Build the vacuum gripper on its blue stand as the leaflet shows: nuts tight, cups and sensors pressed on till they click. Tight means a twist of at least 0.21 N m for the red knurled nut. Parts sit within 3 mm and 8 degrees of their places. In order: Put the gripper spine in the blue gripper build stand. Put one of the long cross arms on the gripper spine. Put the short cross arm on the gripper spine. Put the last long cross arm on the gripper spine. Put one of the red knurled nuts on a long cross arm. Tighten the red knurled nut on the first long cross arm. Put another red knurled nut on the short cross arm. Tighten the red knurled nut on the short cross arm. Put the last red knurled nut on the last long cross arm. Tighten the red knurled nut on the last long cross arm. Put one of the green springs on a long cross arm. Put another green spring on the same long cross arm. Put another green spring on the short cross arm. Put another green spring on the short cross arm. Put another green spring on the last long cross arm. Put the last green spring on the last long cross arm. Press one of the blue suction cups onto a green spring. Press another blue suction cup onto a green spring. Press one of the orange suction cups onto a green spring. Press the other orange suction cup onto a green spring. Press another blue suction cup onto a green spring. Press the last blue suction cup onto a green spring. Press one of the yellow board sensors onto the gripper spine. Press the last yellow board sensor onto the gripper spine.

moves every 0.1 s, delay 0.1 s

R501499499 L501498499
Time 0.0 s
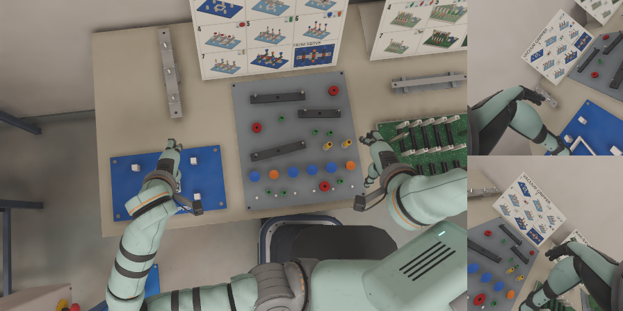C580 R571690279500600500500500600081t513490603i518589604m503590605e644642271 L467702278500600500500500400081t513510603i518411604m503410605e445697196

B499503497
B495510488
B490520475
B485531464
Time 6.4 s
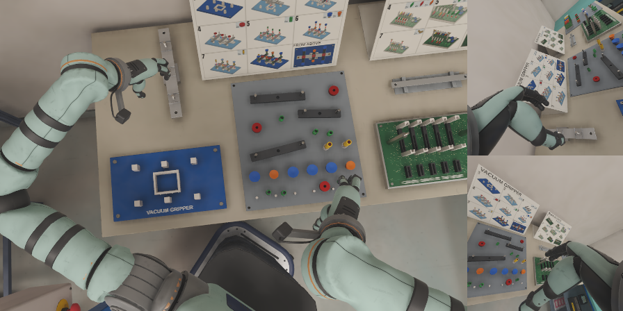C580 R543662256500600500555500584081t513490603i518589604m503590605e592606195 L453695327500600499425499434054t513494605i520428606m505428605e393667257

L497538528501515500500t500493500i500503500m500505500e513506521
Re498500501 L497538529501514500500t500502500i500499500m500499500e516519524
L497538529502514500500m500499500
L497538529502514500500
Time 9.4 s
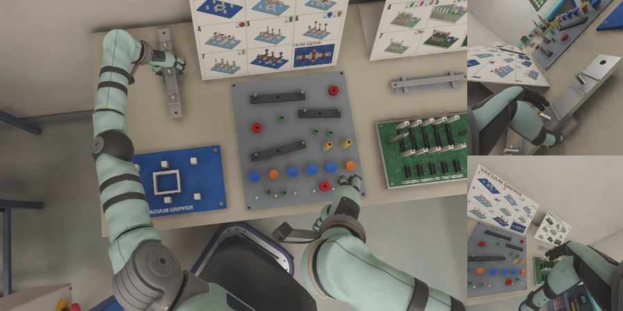C580 R543662256500600500555500584081t513490603i518589604m503590605e592606194 L451755358501600500401501483049t513491605i520430606m505430605e431697286

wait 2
Lt500495500i500504500m500505500
hold
Li500504500m500505500
Lt500496500i500505500m500505500
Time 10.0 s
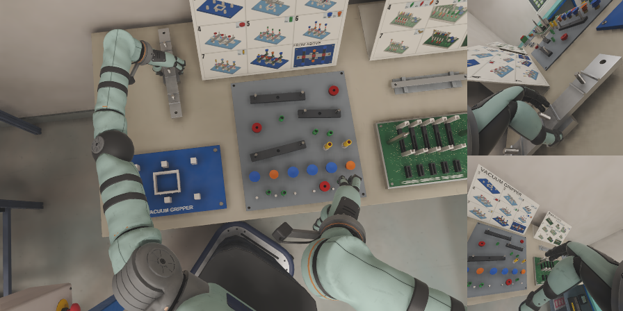C580 R543662256500600500555500584081t513490603i518589604m503590605e592606194 L451755358501600500401501483043t513488605i520432606m505433605e431697286

Lt500496500i500505500m500505500
Lt500496500i500506500m500505500
Lt500496500i500506500m500505500
Lt500500499i500506500m500505500
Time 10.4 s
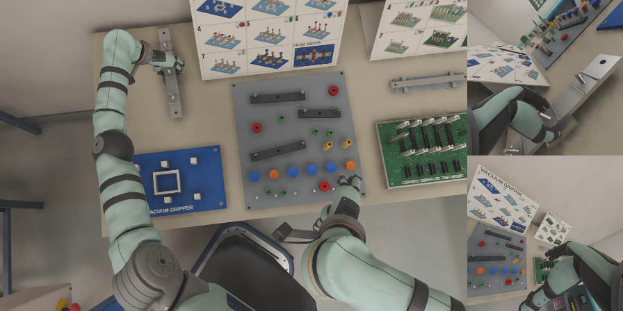C580 R543662256500600500555500584081t513490603i518589604m503590605e592606194 L451755358501600500401501483033t513484605i520438606m505439605e431697286

Lt500495499i500503499m500503499
Lt501483496i499508498m500507497
Lt502472491i499512496m500511495
Lt503469490i498514496m499513495
Li498515496m499514495
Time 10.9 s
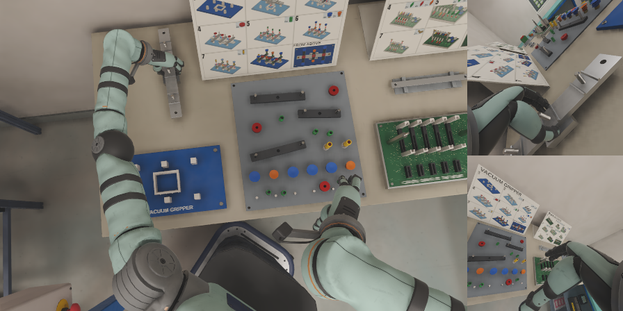C580 R543662256500600500555500584081t513490603i518589604m503590605e592606194 L451755358501600500401501483028t513482604i520441605m506441605e431697286

hold
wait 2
L501487498
L501477494
L500473480501503500500
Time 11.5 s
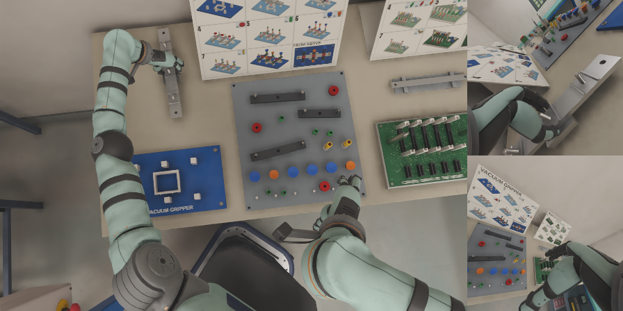C580 R543662256500600500555500584081t513490603i518589604m503590605e592606194 L451752358500600500401500483028t513482604i520441606m505441605e427696284

L499471464500506500500
L499476453500508499500
L500483448500510499500
L501487447499511499500e466487471
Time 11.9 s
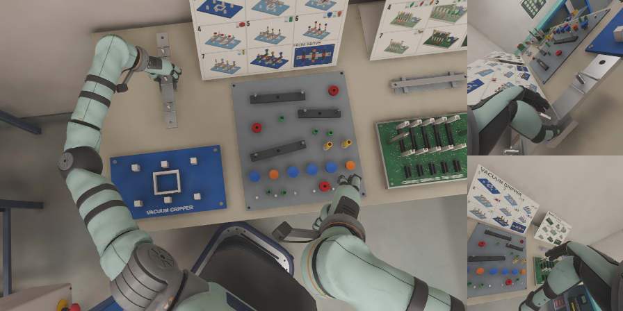C580 R543662256500600500555500584081t513490603i518589604m503590605e592606194 L451743345500600501400500491028t513482605i520441606m505441605e412695274

L501489448498512500500e472485474
L501491454499515500500e480488479
L500493461499517499500e487492485
L500495468499518499500e493495492
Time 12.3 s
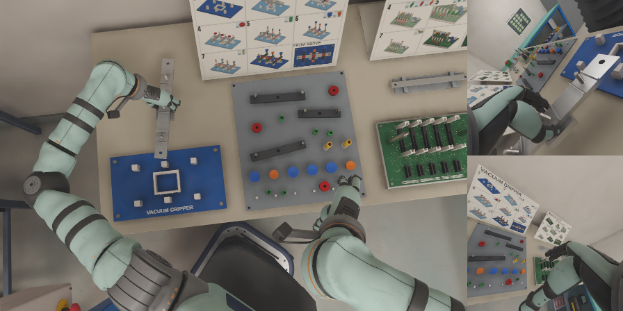C580 R543662256500600500555500584081t513490603i518589604m503590605e593606194 L451740323500600501401500510028t513482605i520441606m505441605e398689262

L500497473499519500500
L500497476499519500500
L500497477499518500500
L501497476499518500500
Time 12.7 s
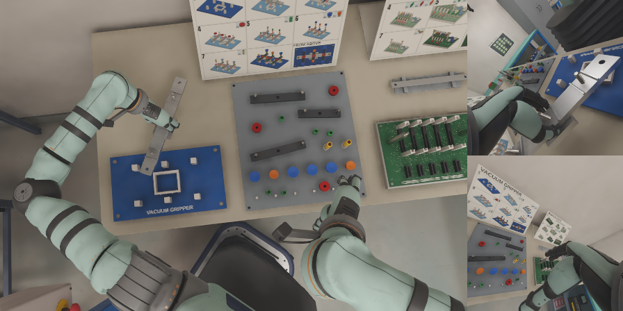C580 R543662256500600500555500584081t513490603i518589604m503590605e592606194 L451739311500600501407500537028t513482605i520441606m505441605e396687259

L501497476500519500500
L500496477500519500500
L500496477499518500500
L500497476499518500500
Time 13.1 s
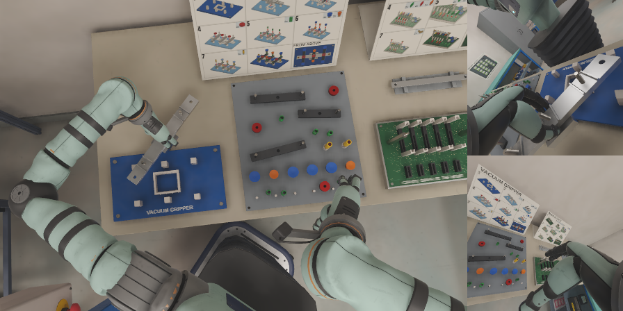C580 R543662256500600500555500584081t513490603i518589604m503590605e592606194 L451739300501600501423500564028t513482605i520441606m505441605e395685258

L500497476500518500500
L500497477500519500500
L500497477500519500500
L500497477500518500500
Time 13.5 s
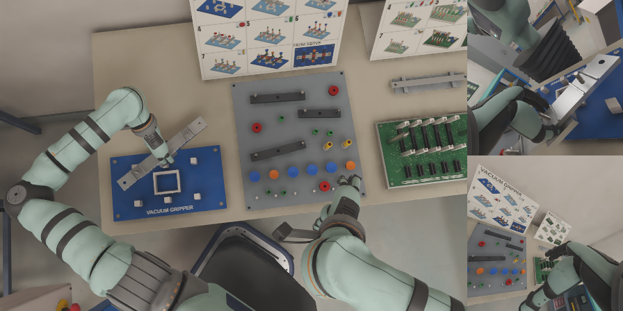C580 R543662256500600500555500584081t513490603i518589604m503590605e592606194 L450739290501600500445500583028t513482605i520441606m505441605e394683257

L500496476500518501500
L501496476500518501500
L501498477499518500500
L500502478499517500500
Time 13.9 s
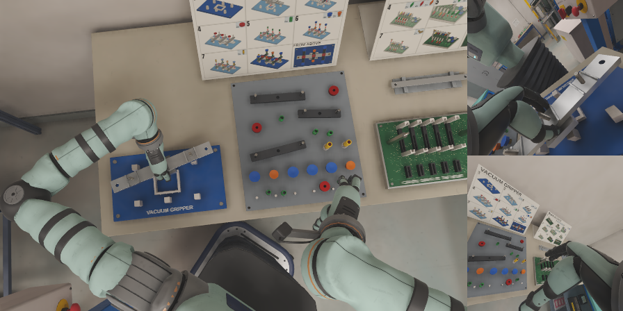C580 R543662256500600500555500584081t513490603i518589604m503590605e592606194 L450739282500600501466499594028t513482605i520441606m505441605e393682257

L500505481500515500500
L500511487500510500500
L501513494
L501507497500501500500
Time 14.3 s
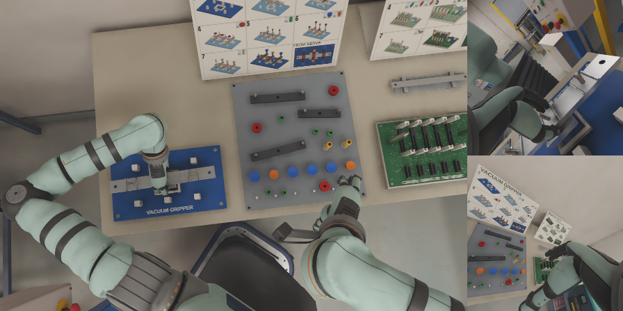C580 R543662256500600500555500584081t513490603i518589604m503590605e592606195 L450743274500600500488500599028t513482605i520441606m505441605e394684257

L500500498t501471489i499515495
hold
hold
hold
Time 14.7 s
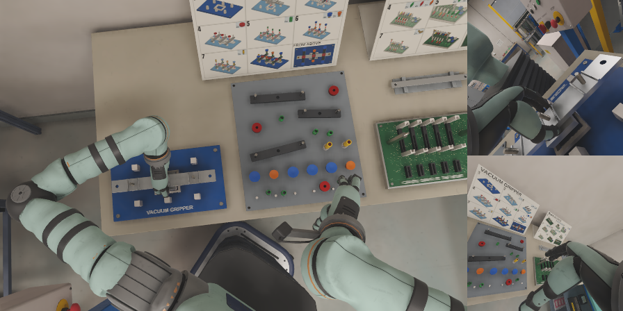C580 R543662256500600500555500584081t513490603i518589604m503590605e592606194 L450746274500600500489500599028t512482604i520442605m505441605e394686256

L501499499
L501502500500501500500
L500502500t504471490
L500502499
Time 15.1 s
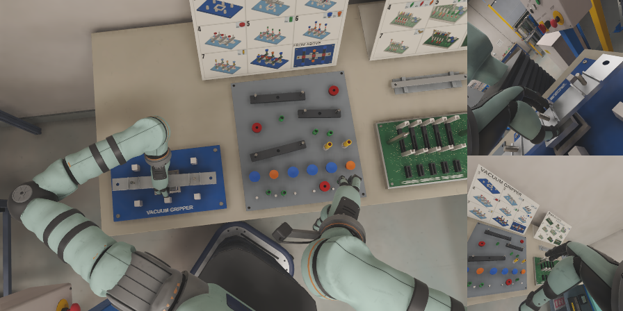C580 R543662256500600500555500584081t513490603i518589604m503590605e592606195 L450747274500600500490500599028t511482604i521442605m505441605e394687257

L500502498
L501502498
L501502498
L500503499
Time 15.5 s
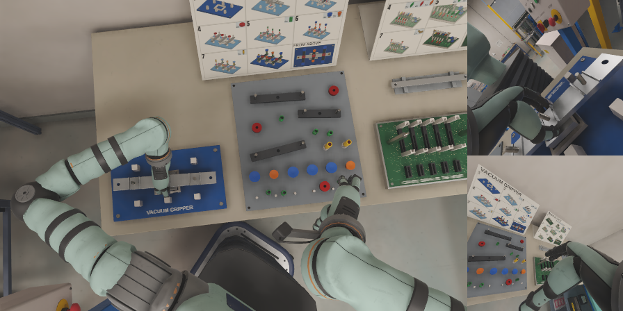C580 R543662256500600500555500584081t513490603i518589604m503590605e592606194 L450750274500600500490500599028t512482604i521442605m505441605e395689256

L500503499e501509497
L500502499e501508497
L500500499e501503500
Le500499501
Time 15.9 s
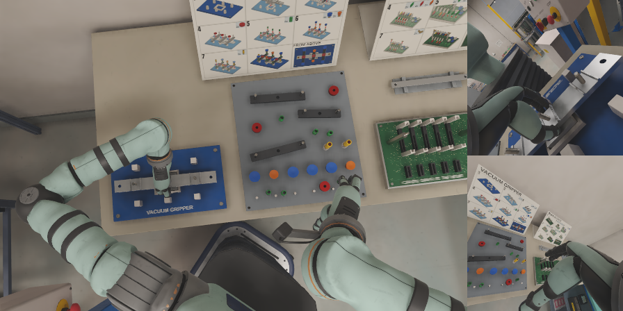C580 R543662256500600500555500584081t513490603i518589604m503590605e592606195 L450752274500600500490500599028t513482604i521442605m505441605e395692255

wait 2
L500499499t503477493i498512497m500511496
L500498499t501492499i499504499m500504499
Lt500501500i500499500m500499500
L500497499t500501500
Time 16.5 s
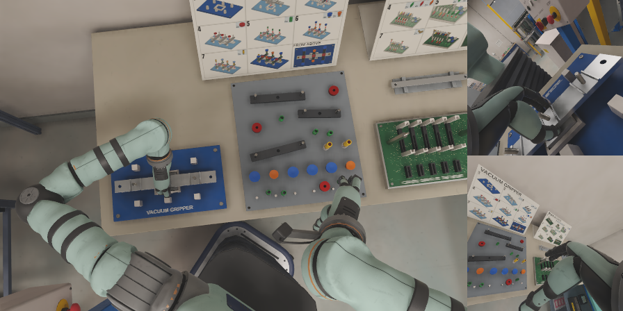C580 R543662256500600500555500584081t513490603i518589604m503590605e592606195 L450752274500600500490500599030t513483605i520441605m505441605e395692256

Lt500501500i500498500m500498500
L501495499t500502500i500498500m500498500
L501487498t500505500i500495500m500495500
L501478499t500509500i500490500m500490500
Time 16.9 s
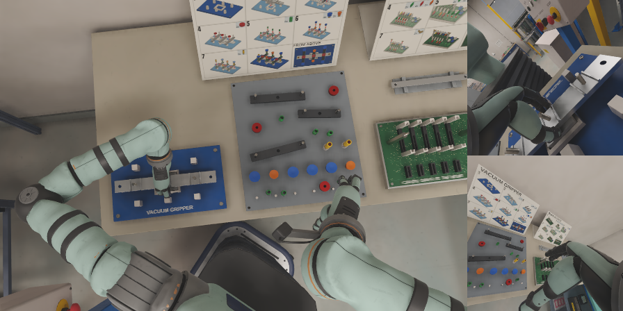C580 R543662256500600500555500584081t513490603i518589604m503590605e592606195 L450751274500600500490500599034t513485605i520438605m505438606e395691256

L506468502500498500500t500507500i500492500m500492500
L514461506500495500500t500504500
L527467512500491500500t500501500
L538476518500487500500e519501526
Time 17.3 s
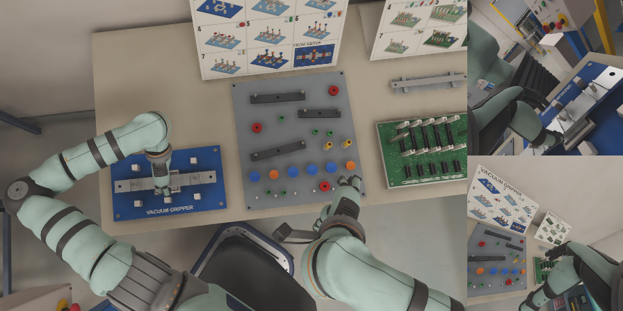C580 R543662256500600500555500584081t513490603i518589604m503590605e592606195 L455737276500600501484499599051t513493605i520430606m505429606e397679262

L542479521499485500500t500499500e521509526
L543480522500485499500
L543481521500485499500
L543480520500485499500
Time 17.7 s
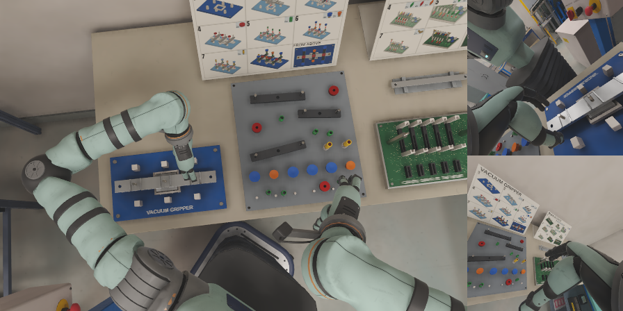C580 R543662256500600500555500584081t513490603i518589604m503590605e592606195 L471729285499600500466500594050t513492605i520429606m505429606e404682271

L544480520501485499500
L544481521501485499500
L543480521501485499500
L543480521501485499500
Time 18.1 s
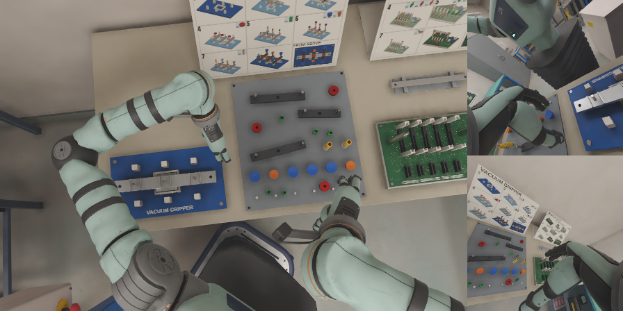C580 R543662256500600500555500584081t513490603i518589604m503590605e592606195 L490721294499600500446500584050t513492605i520429606m505429606e417685282

L544480521501486499500
L544480520501486499500
L543480520501485499500
L543480521501485499500
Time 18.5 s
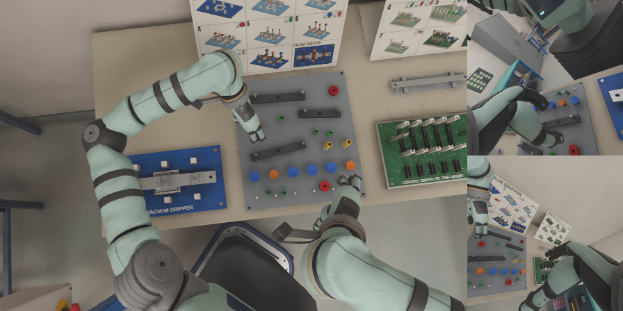C580 R543662256500600500555500584081t513490603i518589604m503590605e592606195 L511711305500600500427500568050t513492605i520429606m505429606e436684292

L544480521501485499500
L543481520501485500500
L543481520501485500500
L544480520501485499500
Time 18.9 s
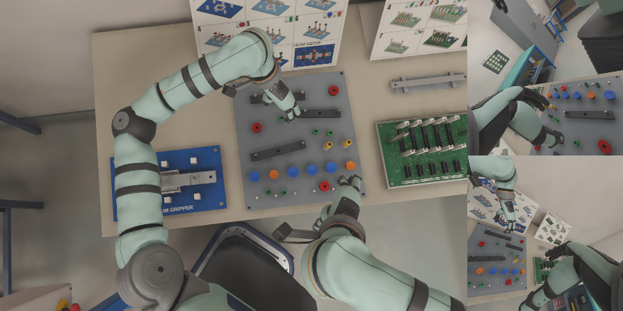C580 R543662256500600500555500584081t513490603i518589604m503590605e592606195 L530703315499600499413500550050t513492605i520429606m505429606e453680297

L544479520502485499500
L543480520502485499500
L543480520501485499500
L543480520501485500500
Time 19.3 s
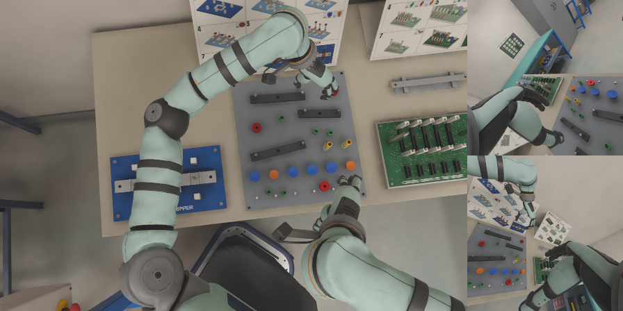C580 R543662256500600500555500584081t513490603i518589604m503590605e592606195 L547696324500600499405500532050t513492605i520429606m505429606e467674298

L540482519502486500500
L536484516502488500500
L526487510502491500500
L516491506502494500500
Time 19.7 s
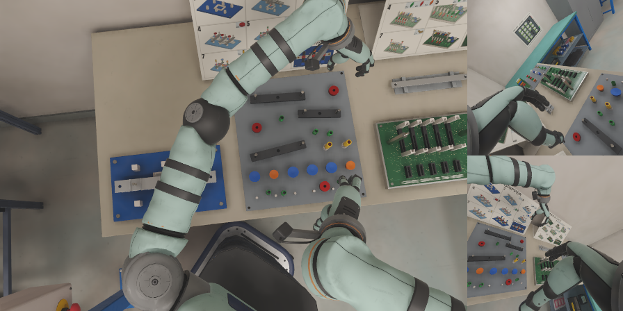C580 R543662256500600500555500584081t513490603i518589604m503590605e592606195 L564689333500600498401500512050t513492605i520429606m505429606e488664293

L508495503
L502498499502499500500
hold
hold
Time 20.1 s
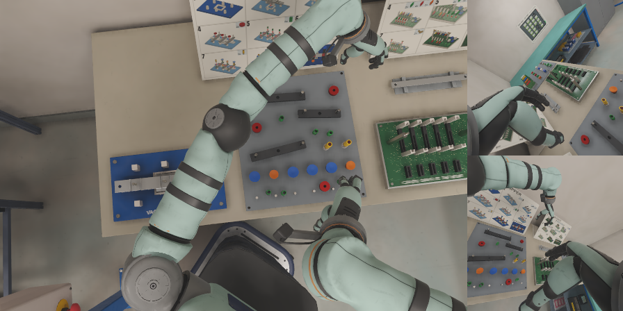C580 R543662256500600500555500584081t513490603i518589604m503590605e592606195 L569687335500600500400500507050t513492605i520429606m505429606e495660290

hold
hold
L499499497
hold
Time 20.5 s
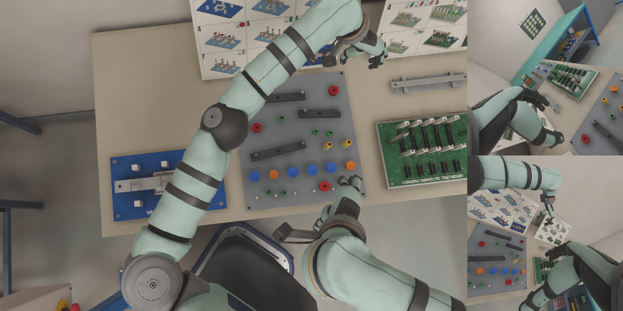C580 R543662256500600500555500584081t513490603i518589604m503590605e592606195 L569687335500600500400500507050t513492605i520429606m505429606e495661291

hold
L499499497
hold
hold
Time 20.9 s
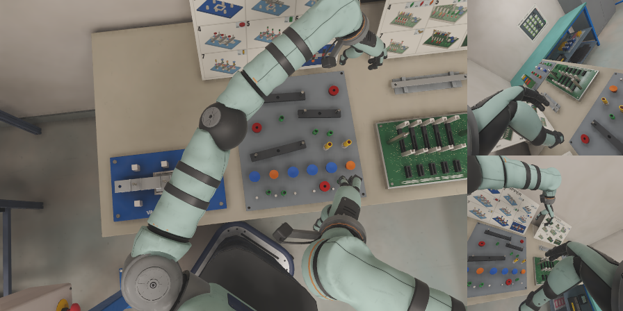C580 R543662256500600500555500584081t513490603i518589604m503590605e592606195 L569687335500600500400500507050t513492605i520429606m505429606e494661291

B500501503
B498502511
B496504522
B495507534
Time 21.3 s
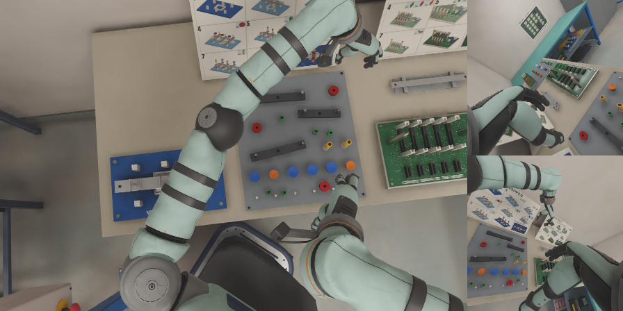C580 R540662257500600500552500586081t513490603i518589604m503590605e590606197 L563687337499600500400499503050t513492605i520429606m505429606e489661290

L496498498500500499500 B493509545
B492510554
B491511561
B489513567
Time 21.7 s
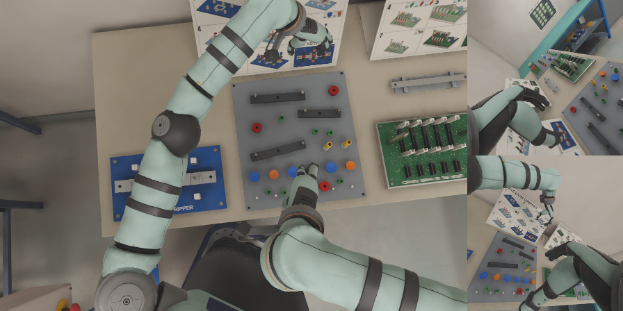C580 R521662261500600500537500593081t513490603i518589604m503590605e580606210 L530687344500600500401500487050t513492605i520429606m505429606e465661286

B488514572
B488514575
B488514575
B488514574
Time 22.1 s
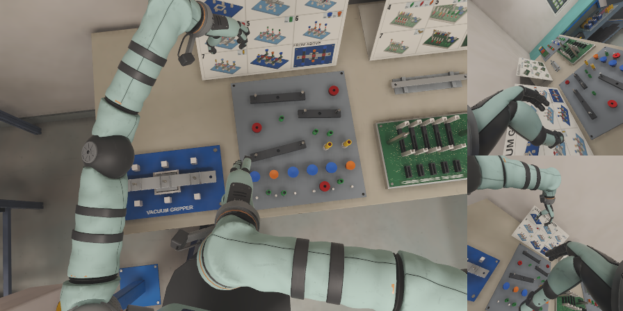C580 R493662261500600500515500599081t513490603i518589604m503590605e563606226 L484687344500600500406500465050t513492605i520429606m505429606e434661273

B489513571
B490512565
L502498498 B491511558
B492509550
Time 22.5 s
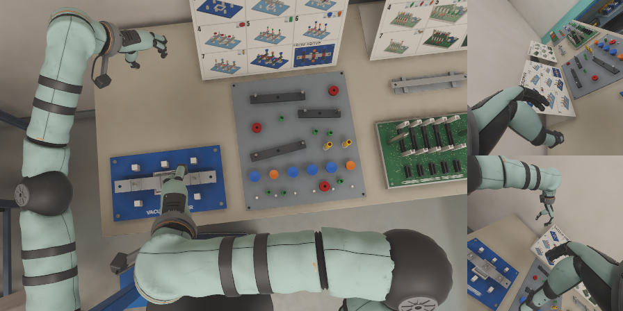C580 R472662257500600500496500600081t513490603i518589604m503590605e550606234 L448687336500600500414500448050t513492605i520429606m505429606e414661259

B494507541
B496506530
R503499500 B497504518
hold
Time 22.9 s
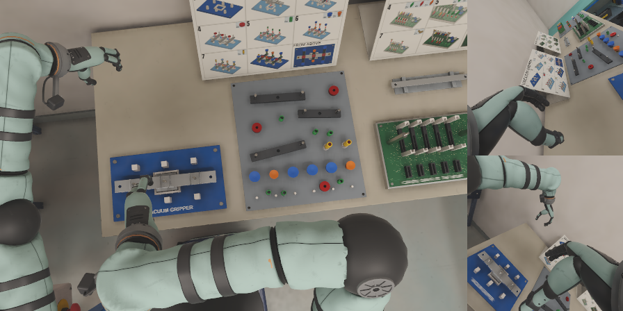C580 R459662252500600500485500599081t513490603i518589604m503590605e537606239 L425687328500600500421501438050t513492605i520429606m505429606e399661245

hold
B500500500
hold
Ri501500500
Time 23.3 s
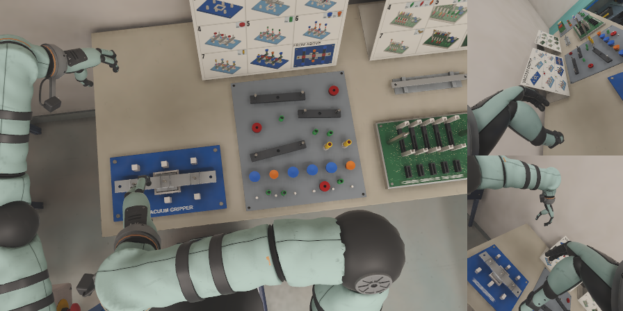C580 R460662252500600500484500599081t513490603i518589604m503590605e537606239 L426687328500600500421500438050t513492605i520429606m505429606e399661245

Rm501500500
Ri502500500m502500500
hold
hold
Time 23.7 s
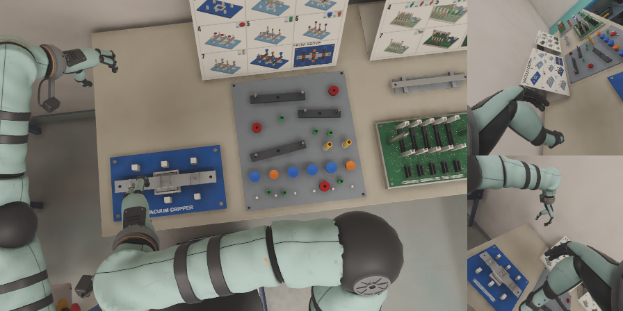C580 R459662252500600500484500599081t513490603i520589604m505590605e537606239 L425687328500600500421500438050t513492605i520429606m505429606e399661245

hold
hold
hold
hold
R500501498497502502500
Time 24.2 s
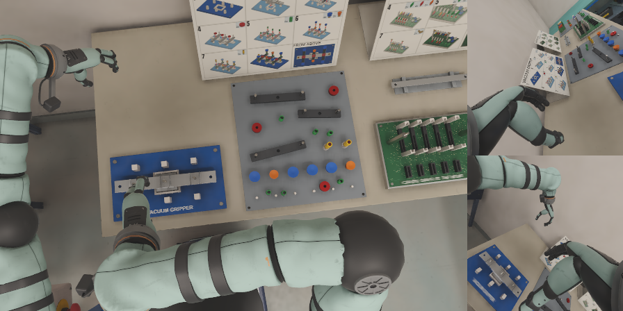C580 R459662252500600500484500599081t513490603i520589604m505590605e537606239 L425687328500600500421500438050t513492605i520429606m505429606e399661245

R500505496492504506500e505505505
R499509493486507510500e509506506
R498511491481510513500e511509510
R496511489475514517500e515513512
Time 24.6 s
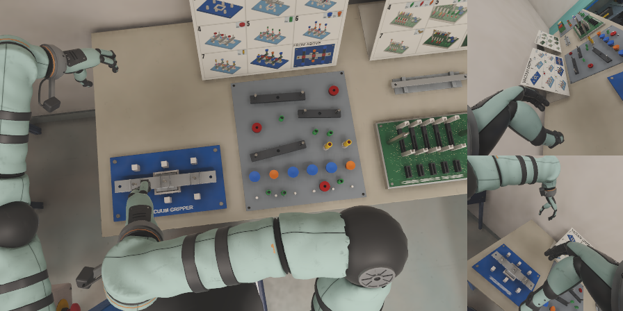C580 R458665250488598484492515599081t513490603i520589604m505590605e539607241 L425687328500600500421500438050t513492605i520429606m505429606e399661245

R494509486469519520500e518516513
R492505486463525522500e521519514
R489498488458531524500e523520514
R488490494452537525500e526523513
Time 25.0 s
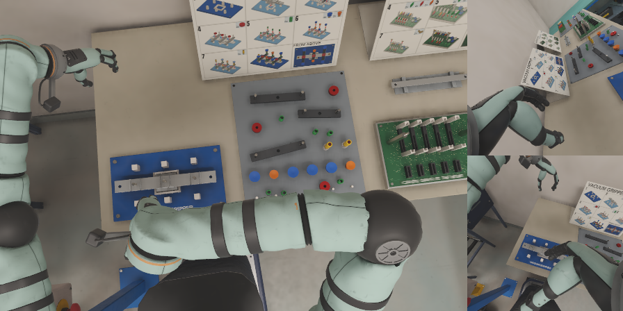C580 R452667243442564449513568572081t513490603i520589604m505590605e549616247 L425687328500600500421500438050t513492605i520429606m505429606e399661245

R489483504445542524500e529526512
R491478518440547523500e529527510
R497476535435551522500e531529508
R506480551430554521500e533531505
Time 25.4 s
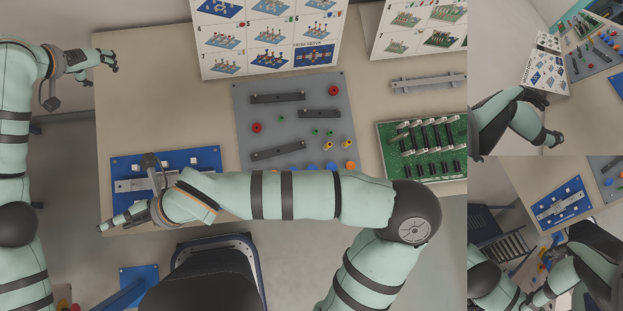C580 R447658249404505473506600494081t513490603i520589604m505590605e558623250 L425687328500600500421500438050t513492605i520429606m505429606e399661245

R518489566428555520500e533532502
R531503575426556519500
R545519578425556520500
R557535574428556521500
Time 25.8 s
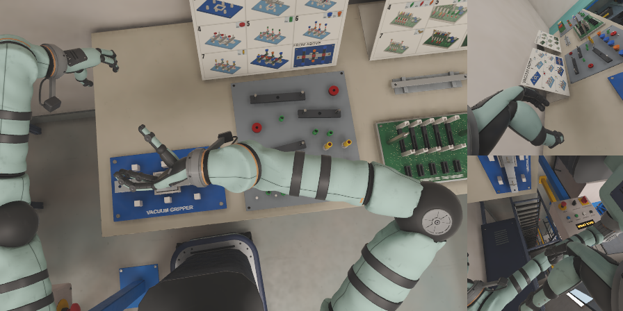C580 R461658287429504570432524430081t513490603i520589604m505590605e576638250 L426687328500600500421500438050t513492605i520429606m505429606e399661245

R567549562432555520500
R573559547436554520500
R575564530442553518500
R573564514449550515500
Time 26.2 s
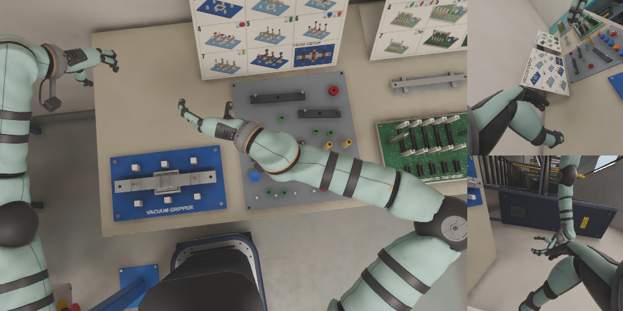C580 R489682308478562575406465501081t513490603i520589604m505590605e585646246 L426687328500600500421500438050t513492605i520429606m505429606e399661245

R567559501455547513500
R559552490462543510500e513510489
R551544484468538507500e510509491
R541535481474531504500e507506493
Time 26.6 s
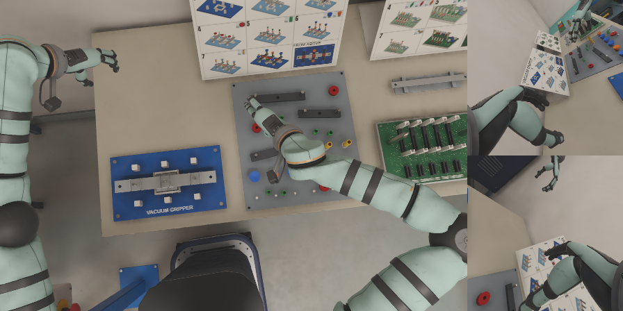C580 R519709306499596528442477578081t513490603i520589604m505590605e593651239 L426687328500600500421500438050t513492605i520429606m505429606e399661245

R531526482481524502500e506504494
R521517486487517501500e503504497
R512508491492510500500
R504502495
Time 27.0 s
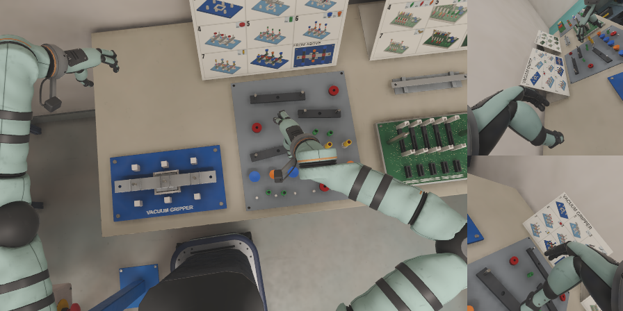C580 R532720299500600501473499596081t513490603i520589604m505590605e597653235 L426687328500600500421500438050t513492605i520429606m505429606e399661245

R500499498499501500500
hold
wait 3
R499498498
R499497498
